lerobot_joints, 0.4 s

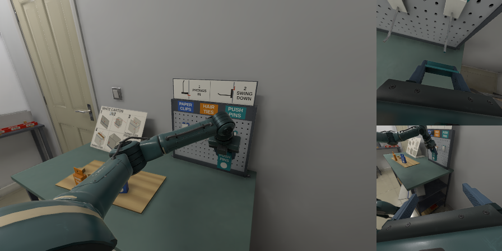R joints -4 47 32 119 -66 78 -60, 388 -293 250, 44 85 -28, 89 -38 26, 110. L joints 76 43 -63 86 52 -85 51, 631 292 189, 53 14 -84, 25 -97 0, 56. Torso joints 403. Base. Head 39 21. Camera 101 59 530, 72 59 -36, 64 -77 0
{"right_j1.pos": -4.1, "right_j2.pos": 46.8, "right_j3.pos": 32.4, "right_j4.pos": 118.9, "right_j5.pos": -65.8, "right_j6.pos": 78.4, "right_j7.pos": -60.0, "right_grip.pos": 100, "left_j1.pos": 75.7, "left_j2.pos": 43.3, "left_j3.pos": -63.5, "left_j4.pos": 85.9, "left_j5.pos": 52.1, "left_j6.pos": -84.9, "left_j7.pos": 50.5, "left_grip.pos": 51, "t1.pos": 402.8, "forward.pos": 0.0, "left.pos": 0.0, "turn_left.pos": 0.0, "pan.pos": 39.4, "tilt.pos": 20.9}

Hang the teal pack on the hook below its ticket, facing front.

{"right_j1.pos": -4.1, "right_j2.pos": 46.8, "right_j3.pos": 32.4, "right_j4.pos": 118.9, "right_j5.pos": -65.8, "right_j6.pos": 78.4, "right_j7.pos": -60.0, "right_grip.pos": 100, "left_j1.pos": 76.0, "left_j2.pos": 42.2, "left_j3.pos": -63.6, "left_j4.pos": 83.1, "left_j5.pos": 51.5, "left_j6.pos": -83.8, "left_j7.pos": 49.0, "left_grip.pos": 50, "t1.pos": 402.8, "forward.pos": 0.0, "left.pos": 0.0, "turn_left.pos": 0.0, "pan.pos": 39.4, "tilt.pos": 20.9}
